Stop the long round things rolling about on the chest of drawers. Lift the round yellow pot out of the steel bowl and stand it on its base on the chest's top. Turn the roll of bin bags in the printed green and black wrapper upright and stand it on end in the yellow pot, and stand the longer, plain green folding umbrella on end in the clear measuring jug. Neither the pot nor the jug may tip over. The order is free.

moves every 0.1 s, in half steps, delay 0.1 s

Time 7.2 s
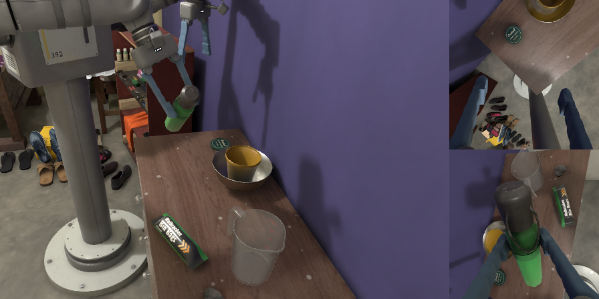C534 R486587415554581476430527434050e375540396 L480583501500600500444500417124e487525584

R589494399465474476500
R589494399467474474500
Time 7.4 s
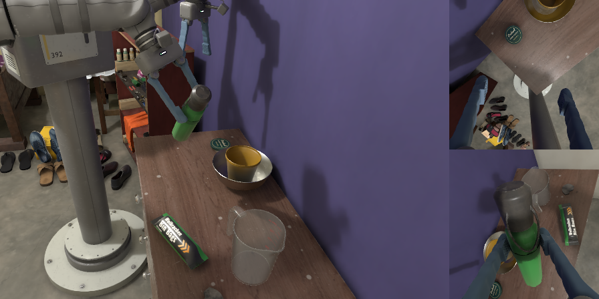C534 R491587409560576474436526428050e375543395 L480583501500600500444500417124e487525584

R589496399467474474500
R589496399467474474500
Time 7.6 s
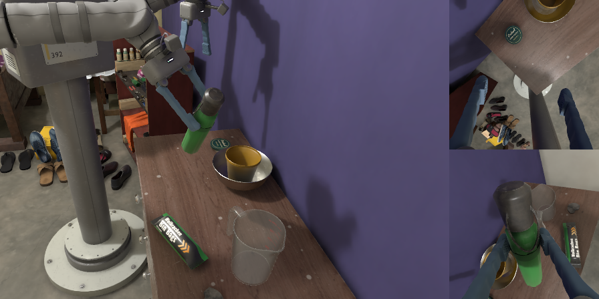C534 R499586401567569472443523421050e376547395 L480583501500600500444500417124e487525584

R589496399465474473500
R589496402465474473500
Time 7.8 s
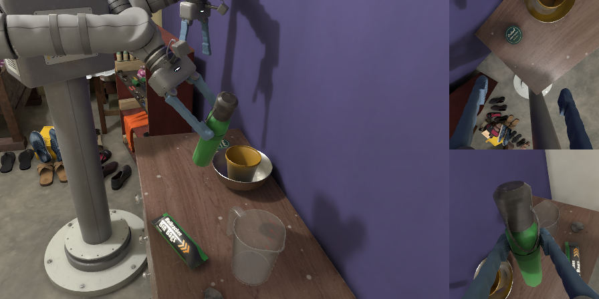C534 R506586393574561471451519415050e377551395 L480583501500600500444500417124e487525584

R586496403465474473500e528566511
R585496407465474476500e538564520
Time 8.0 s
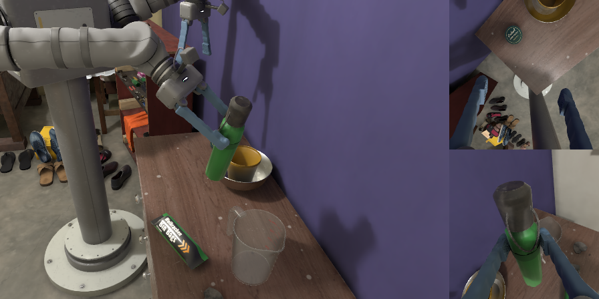C534 R514586384580553471459514410050e379556395 L480583501500600500444500417124e487525584

R578496412470476477500
R564496426474482481500
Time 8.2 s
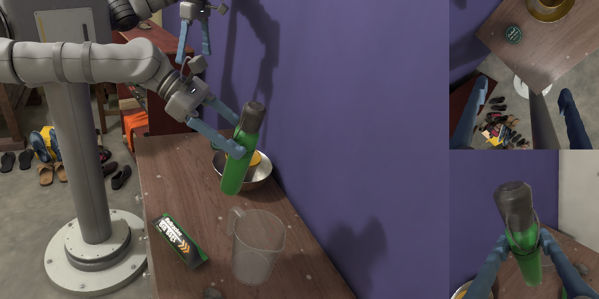C534 R521585377585545473466507406050e383561397 L480583501500600500444500417124e487525584

R547498445482488484500
R527498468
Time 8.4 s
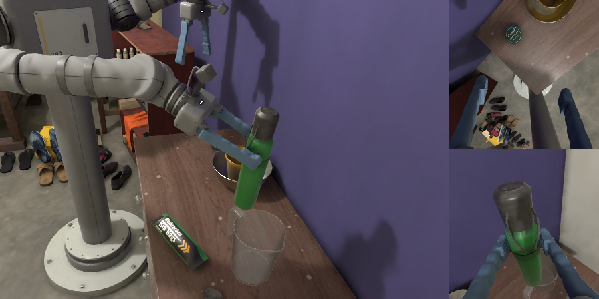C534 R526585371589538475472502404050e386563400 L480583501500600500444500417124e487525584

R515498486494496495500
hold
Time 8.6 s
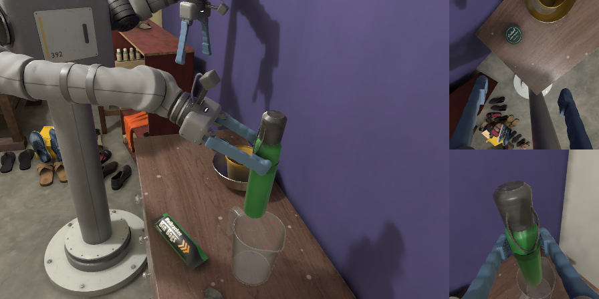C534 R528585368590535475474500404050e387564401 L480583501500600500444500417124e487525584

hold
hold
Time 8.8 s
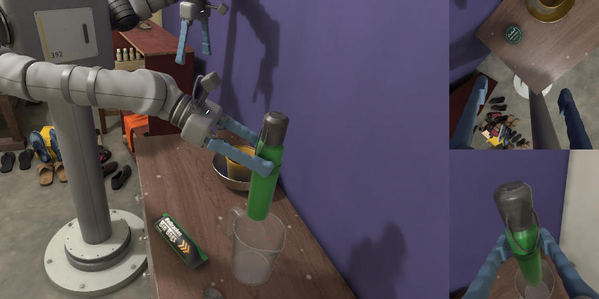C534 R528585368591534476474499403050e388565401 L480583501500600500444500417124e487525584

hold
R498516499
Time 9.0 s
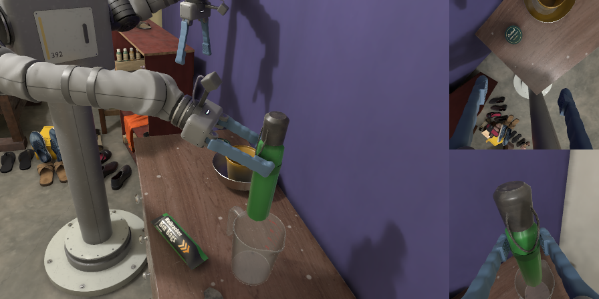C534 R529585368591534476474499403050e388565401 L480583501500600500444500417124e487525584

R498538499503502500500
R498568499
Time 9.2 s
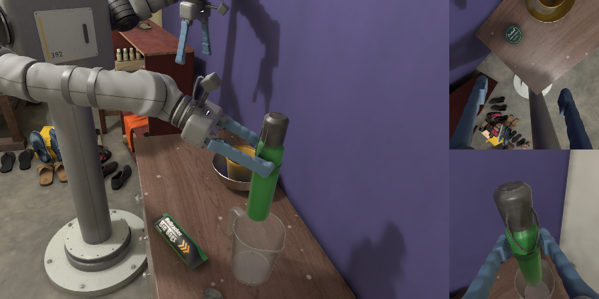C534 R528587368591535476474500403050e388566401 L480583501500600500444500417124e487525584

R498588499
R500602500
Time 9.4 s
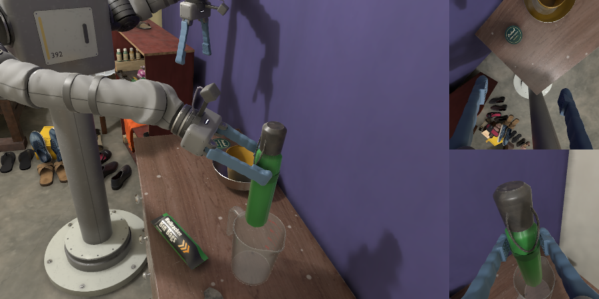C534 R528594368591535475474501404050e388569402 L480583501500600500444500417124e487525584

R500606500
R500608500
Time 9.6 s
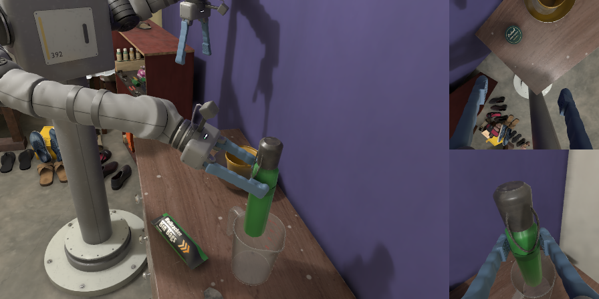C534 R529603368591534476474501404050e388574402 L480583501500600500444500417124e487525584

R498610499e512550520
R498608499e516544524
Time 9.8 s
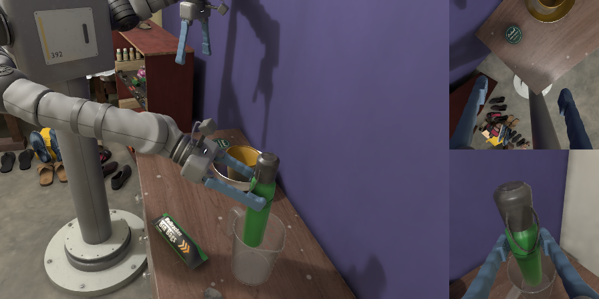C534 R528612368591534475474501404050e389579404 L480583501500600500444500417124e487525584

R499604502e521534528
R500588500e522524529
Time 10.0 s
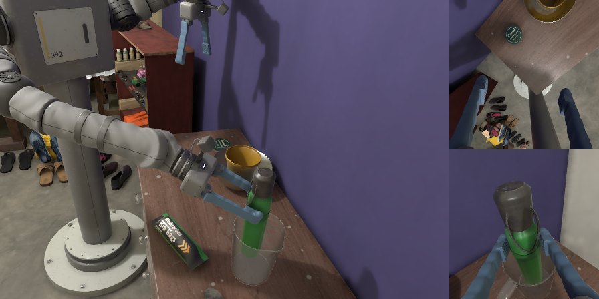C534 R528621368591534476474501404050e390582406 L480583501500600500444500417124e487525584

R500570500e523514528
R500546500e520506523
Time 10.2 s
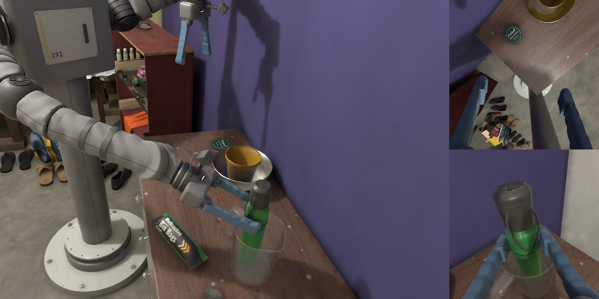C534 R528628368591534476474501404050e392584409 L480583501500600500444500417124e487525584

R498528499e514500515
R498514499
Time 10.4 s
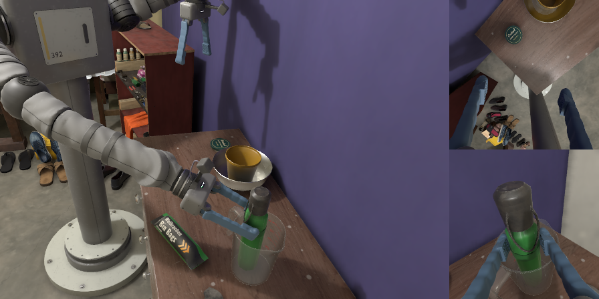C534 R528630368591534476474501404050e394584410 L480583501500600500444500417124e487525584

hold
hold
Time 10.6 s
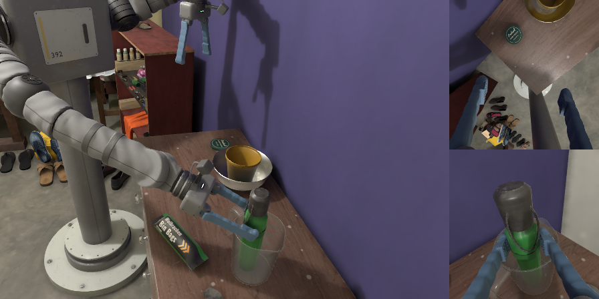C534 R528630368591534476474501404050e394583410 L480583501500600500444500417124e487525584

hold
R500504500
R500502500499500502516
R500500500
hold
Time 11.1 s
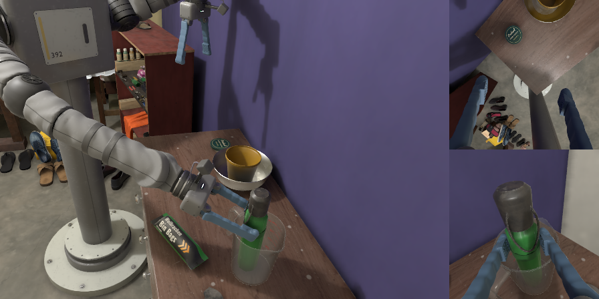C534 R529630368591534475474501404050e394583410 L480583501500600500444500417124e487525584

R498500499
hold
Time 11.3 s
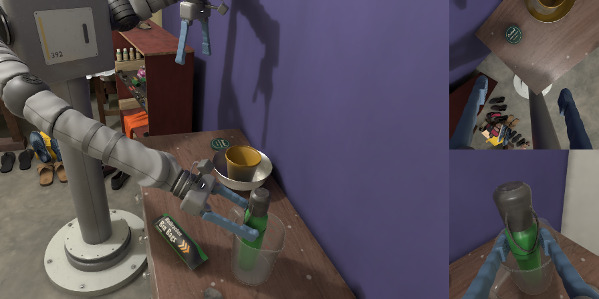C534 R528630368591535475474500404066e394583410 L480583501500600500444500417124e487525584

hold
hold
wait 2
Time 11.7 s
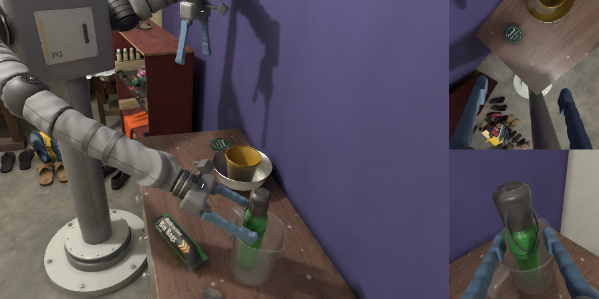C534 R528630368591535475474500404066e394583410 L480583501500600500444500417124e487525584

hold
R499490502 L504498495500494500460
R493476505 L509494489497488500460
R481456507 L518488479496476499460
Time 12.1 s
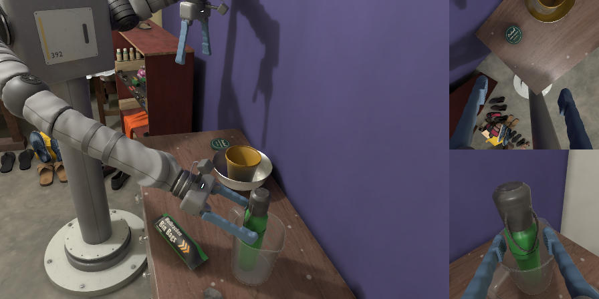C534 R528630368591535475474500404066e393584409 L481583500500600500445500417124e487525583

R464436508501502498500 L527482468493466499500
R439422513 L535480462491458498500
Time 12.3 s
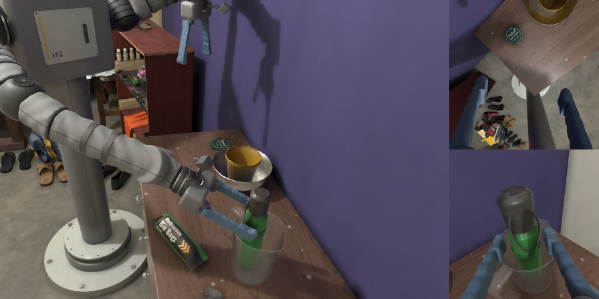C534 R527627369590535475474500404066e388585404 L482581499500600499451499413123e487524582

R415420519 L538478459491454498460
R403414525 L539478457491452498460
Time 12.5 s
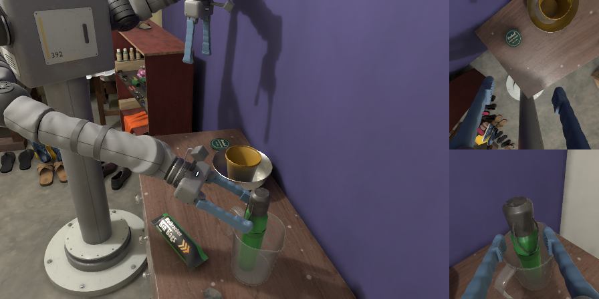C534 R522620370590535475473501404066e379586398 L485580495501600496462497408077e487524580

R400410528 L539476457491450498467
R410400525 L541476456491450498500
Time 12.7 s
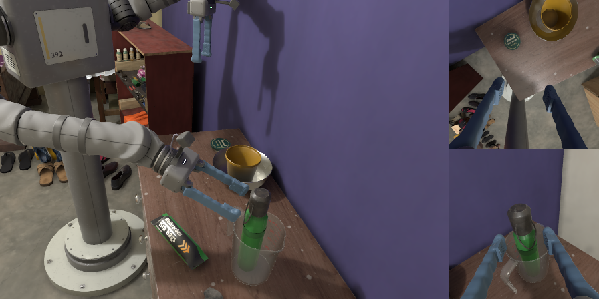C534 R514613372590534474472501404066e369584391 L488578492502600494475495403047e487523578

R421390525 L541478456491450498500
R429384521 L541492456491452498500
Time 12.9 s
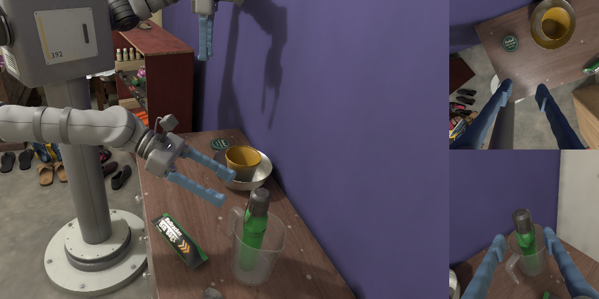C534 R506605374590534474472501404066e362580387 L492576488503600492489493401042e488523575

R431386522500498503500 L539510457490452497500
R424402524 L539544457490452497500
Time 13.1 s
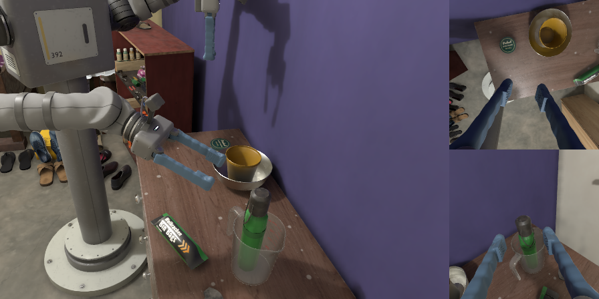C534 R500595375591534474472501404066e357574384 L495575485505599491503490400042e488523573

R417424526 L538578459490452497500
R422452523 L538606459491454498500
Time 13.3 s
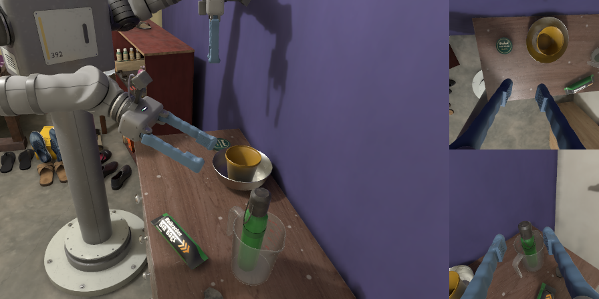C534 R494586377590534474473501404066e351570382 L498579481507599489516488402042e490526571

R436474519 L538624459491454498500
R460490513 L538632459490454499500
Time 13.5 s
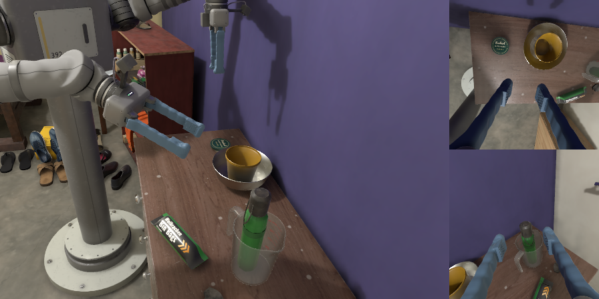C534 R486582379590534474473501404066e346568381 L502590477510599487532485407042e492531569

L538636459489454498500
L538634459489454498500
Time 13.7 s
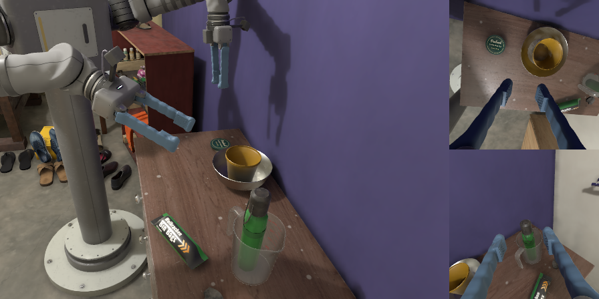C534 R484582380590535475473501404066e343567380 L505599474511598487541483411042e494536566

L538634462490454497500
L537630463491454498500e515562461
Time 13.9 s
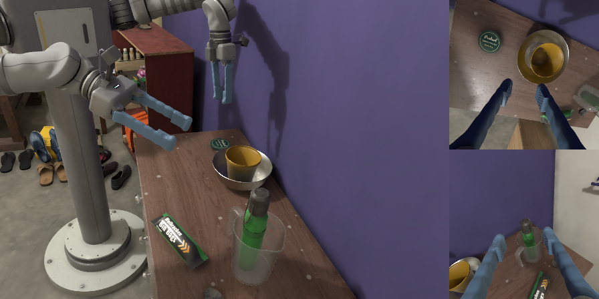C534 R484582380590535475473501404066e343567380 L508610471513598485553481417042e496542563

L534622466491458498500
L528600471493466499500
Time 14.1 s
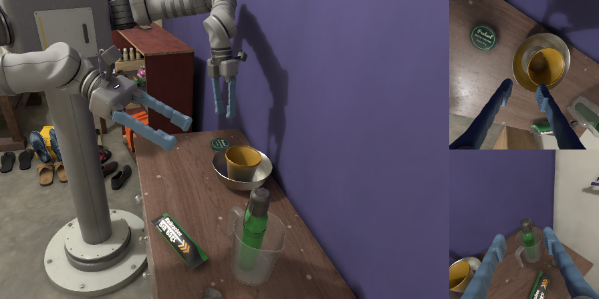C534 R484582380590535475473501404066e343567380 L511620468516598485563479425042e497547559

L521574479494474498500
L512542486
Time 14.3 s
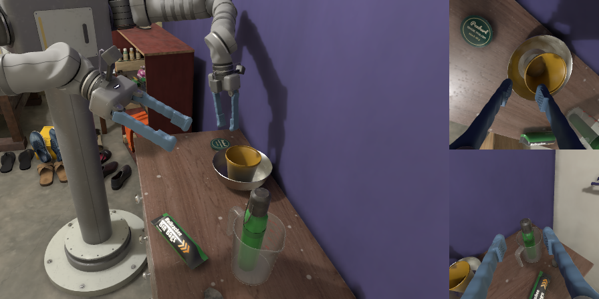C534 R484582380590535475473501404066e343567380 L513629466517597485570477432042e498551557

hold
hold
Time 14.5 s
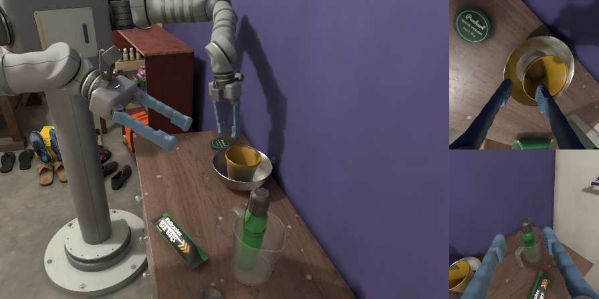C534 R484582380590535475473501404066e343567380 L514632465518597485573476435042e498552556

hold
hold
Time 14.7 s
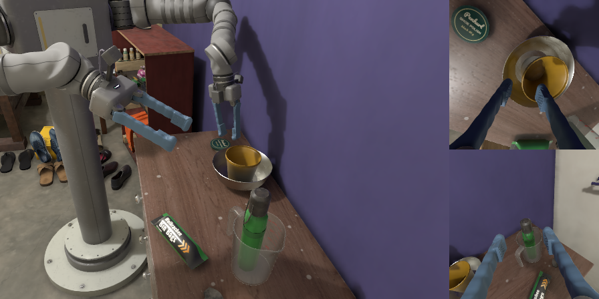C534 R484582380590535475473501404066e343567380 L514632464519597485573476436042e498552556

L504516498
L507532495
L512558492
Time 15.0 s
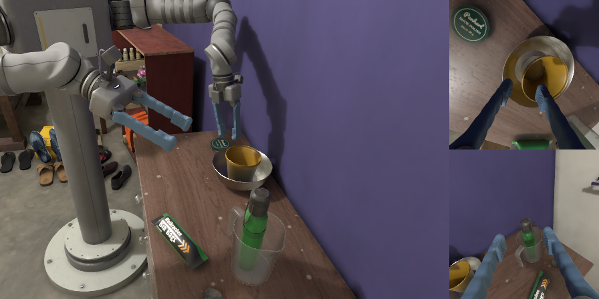C534 R484582380590535475473501404066e343567380 L514633464519597485573476436042e498553556

L515572489
L515576489
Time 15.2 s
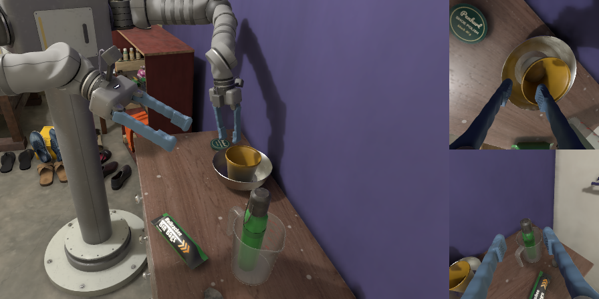C534 R484582380590535475473501404066e343567380 L515638464519597485573476436042e498556554

L513570490
L511554493
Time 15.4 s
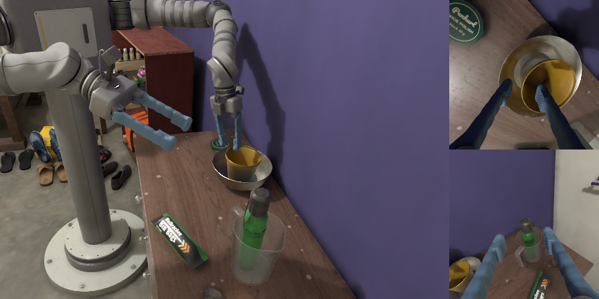C534 R484582380590535475473501404066e343567380 L517645463519597485573476436042e498560552

L508538494
L504520495
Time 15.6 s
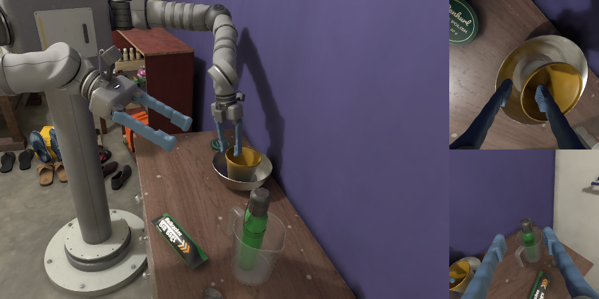C534 R484582380590535475473501404066e343567380 L518649462519597485573476436042e498562551

hold
hold
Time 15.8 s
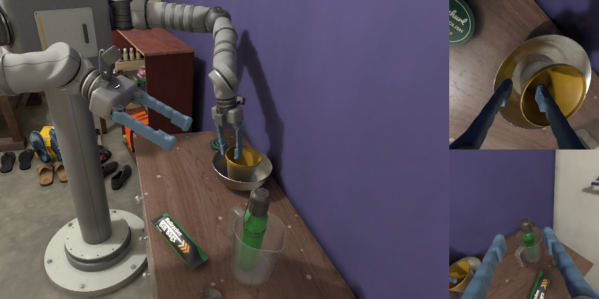C534 R484582380590535475473501404066e343567380 L518651462519597485573476436042e498563551

L500500500500500500460
L500500500500500500460
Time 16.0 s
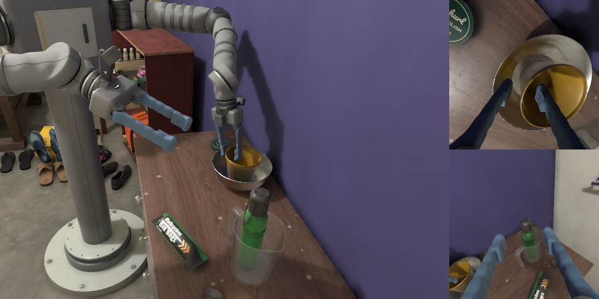C534 R484582380590535475473501404066e343567380 L518651462519597485573476436042e498563551

L500500500500500500460
L500500500500500500465
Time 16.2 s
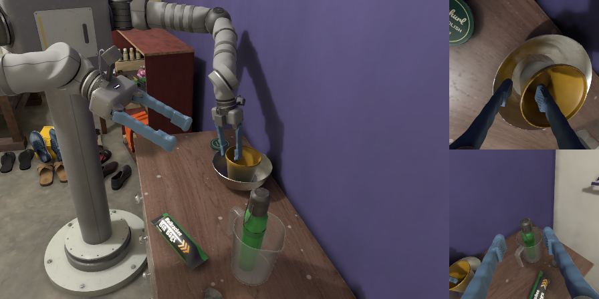C534 R484582380590535475473501404066e343567380 L518651462519597485573476436024e498563551

hold
hold
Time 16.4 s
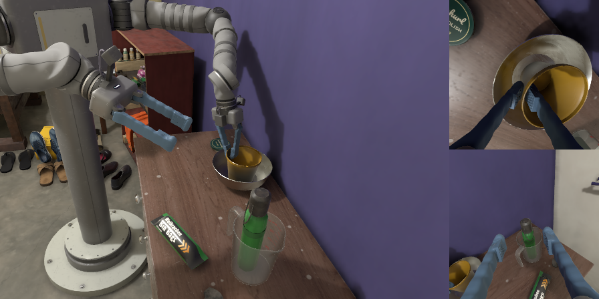C534 R484582380590535475473501404066e343567380 L518651462519597485573476436003e498563551

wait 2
L500484500
L500466500
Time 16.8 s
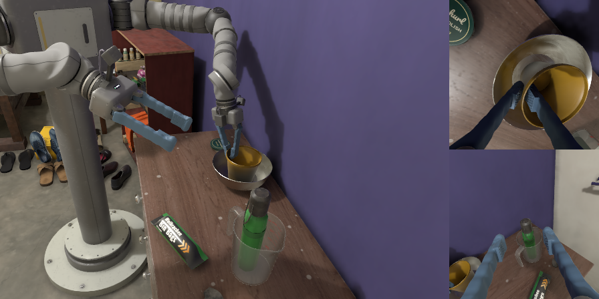C534 R484582380590535475473501404066e343567380 L518651462519597485573476436003e498562551

L500432500
L497406500
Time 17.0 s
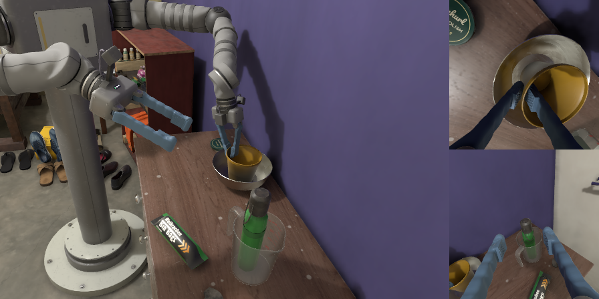C534 R484582380590535475473501404066e343567380 L518648462519597485573476436003e498560552

L493390499500502500500
L480392496500506500500
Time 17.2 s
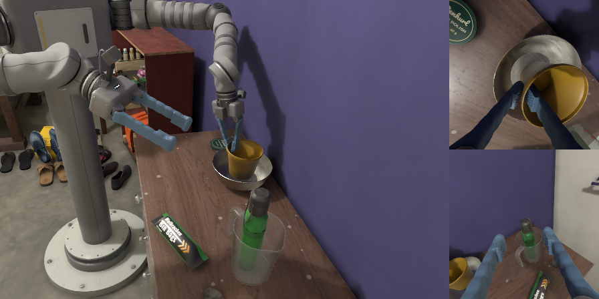C534 R484582380590535475473501404066e343567380 L518640462519597485572476436003e498556553

L454416492500514500500
L427446487500522500500
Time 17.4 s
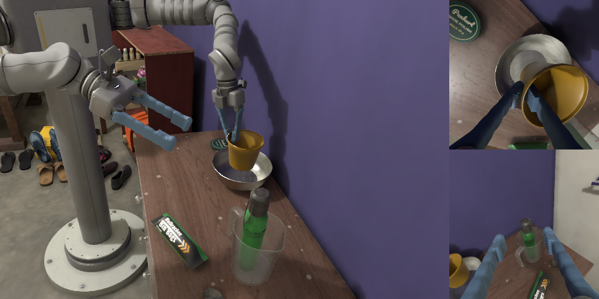C534 R484582380590535475473501404066e343567380 L516631461519597484571475434003e497551554

L398478484499530502500
L381498480499536502500
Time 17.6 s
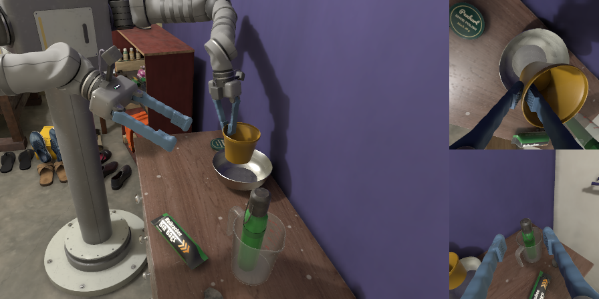C534 R484582380590535475473501404066e343567380 L510627460518597483567475430003e497549554

L369508478500538503500
L368514476500540503500
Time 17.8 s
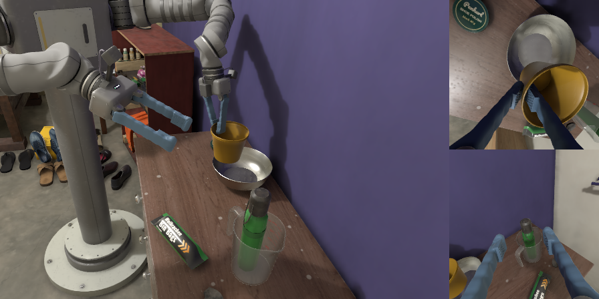C534 R484582380590535475473501404066e343567380 L500627459516597481559475424003e497549552

L374526479500536503500
L385538481499532502500
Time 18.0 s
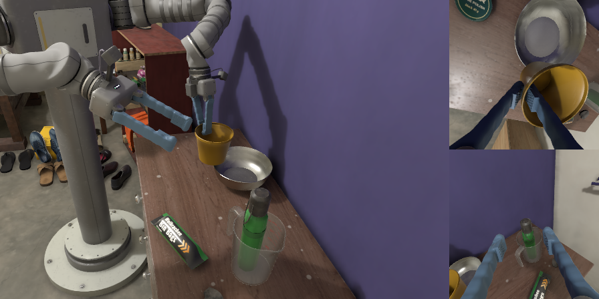C534 R484582380590535475473501404066e343567380 L489628456513597480551476417003e497549550

L405560485499524502500
L428576489499516502500
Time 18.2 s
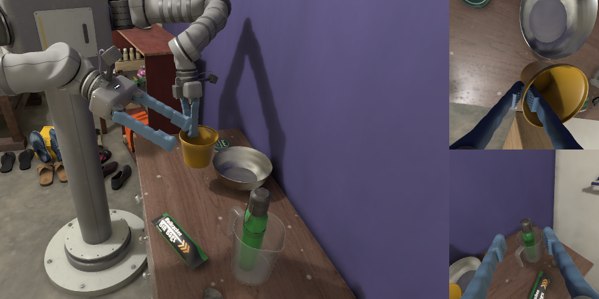C534 R484582380590535475473501404066e343567380 L480631455511597478543476413003e497551546

L453576494
L471562497
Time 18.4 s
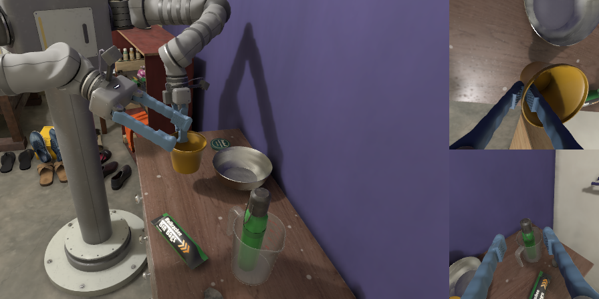C534 R484582380590535475473501404066e343567380 L474638454510597478539476411002e497555544

L483538498
hold
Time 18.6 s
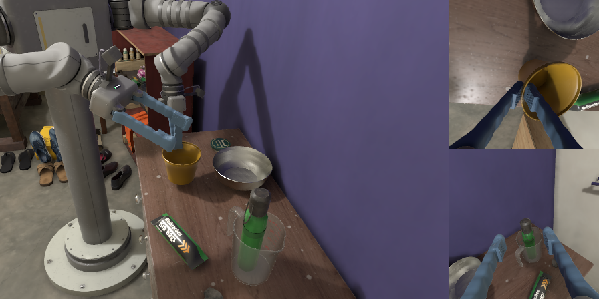C534 R484582380590535475473501404066e343567380 L472643454510597478539476411002e497558542

hold
hold
